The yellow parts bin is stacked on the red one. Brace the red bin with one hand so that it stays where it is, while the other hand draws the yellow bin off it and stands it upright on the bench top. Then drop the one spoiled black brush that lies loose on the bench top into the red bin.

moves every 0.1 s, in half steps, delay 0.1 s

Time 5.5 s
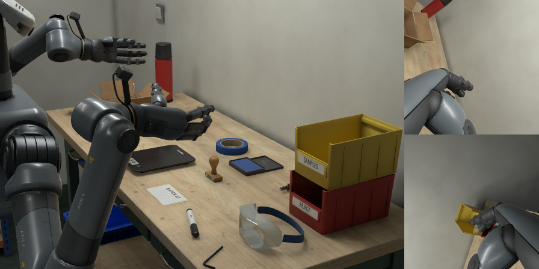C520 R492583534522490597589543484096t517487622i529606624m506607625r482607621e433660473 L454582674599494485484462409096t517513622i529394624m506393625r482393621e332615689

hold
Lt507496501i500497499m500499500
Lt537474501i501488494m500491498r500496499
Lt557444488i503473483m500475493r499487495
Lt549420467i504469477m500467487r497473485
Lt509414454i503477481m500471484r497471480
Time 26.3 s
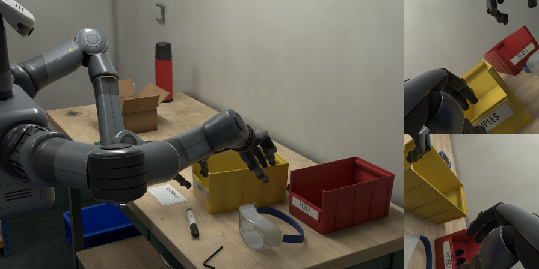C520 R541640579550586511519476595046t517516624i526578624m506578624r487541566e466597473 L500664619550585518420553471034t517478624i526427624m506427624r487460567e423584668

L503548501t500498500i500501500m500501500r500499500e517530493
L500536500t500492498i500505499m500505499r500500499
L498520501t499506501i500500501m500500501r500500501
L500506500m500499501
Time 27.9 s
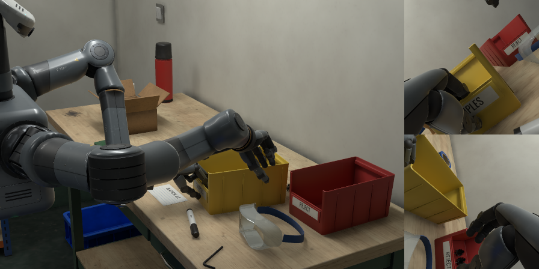C520 R541640578550586511519476595046t517516624i526578624m506578624r487541566e466597473 L501674619550585518420553472005t517464624i525440625m506444625r487460567e426589667

Lt501487496i499508498m500505497r500500499
Lt503475490i499513495m500510493r500500497
Lt504468485i499516494m500514491
Li499514495r500500497
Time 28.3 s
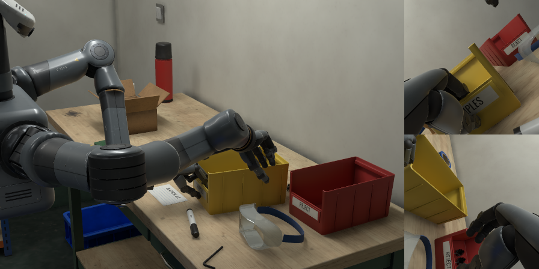C520 R541640579550586511519476595046t517516624i526578624m506578624r487541566e466597473 L501674619549585518420552472000t516461623i524444623m506445624r487459564e426589667

L500490500t505470485r500500497
L500480500i499512495m500514491
L500468500r500500497
L500462500e490474502
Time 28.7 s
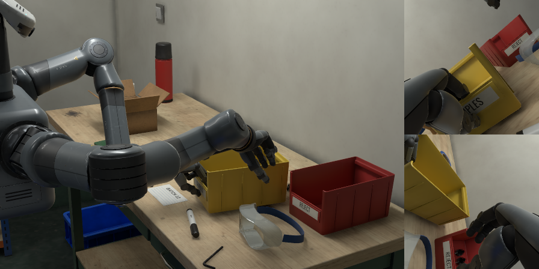C520 R541640579550586511519476595046t517516624i526578624m506578624r487541566e466597473 L501671619549586517419552471000t516461623i524445623m506445624r487459561e424587667

L497458499
L497460499502500495500m500515491r500499497
L500474500
L500490500
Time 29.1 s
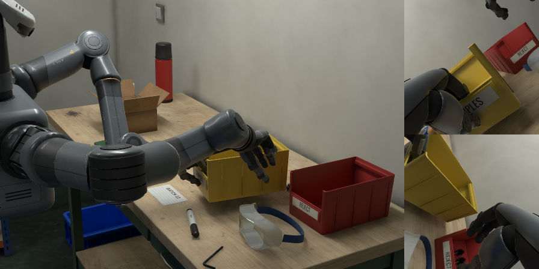C520 R541640579550586511519476595046t517516624i526578624m506578624r487541566e466597473 L501663619550585518420553472000t516460623i524445623m506446624r487458558e422583668

Lr500499498
hold
L499494498
L497470499
L499442503e478462504
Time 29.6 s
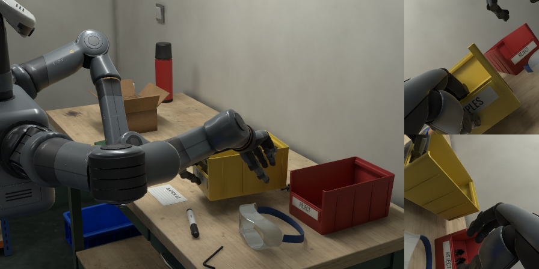C520 R541640579550586511519476595046t517516624i526578624m506578624r487541566e466597473 L501663619549585518420553472000t516461623i524445623m506446624r486457557e421581669

L498422512e465450510
L494416524500498496500e452452519
L491436553500494496500e443466531
L489464580501492497500e438484540
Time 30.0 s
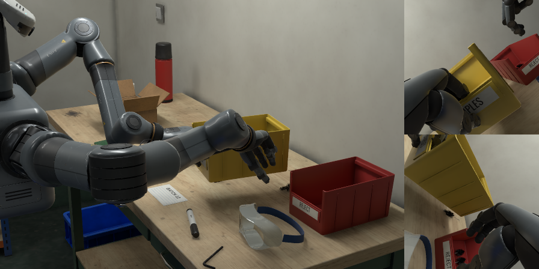C520 R541640578550586512519476595046t517516624i526578624m506578624r487541566e467597473 L500647623550585518420553471000t516460623i524445623m506445624r486457557e411572673

L488484595501492497500t506470485i499511496e437498542
L490496599501492497500e439506541
L489498597501492497500
L489498597501492497500e438528544
